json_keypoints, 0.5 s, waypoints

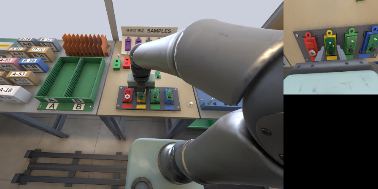R 314 170 36, 0 0 -100, 2 -100 0, 38. Camera 2 153 512, 54 3 -84, 5 -100 0
{"arm": {"points": [314.4, 169.7, 156.2, 313.7, 198.9, 36.2, 314.7, 140.6, 36.2]}}

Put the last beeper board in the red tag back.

{"arm": {"points": [336.2, 157.3, 185.8, 335.7, 185.9, 65.8, 336.6, 128.7, 65.8]}}
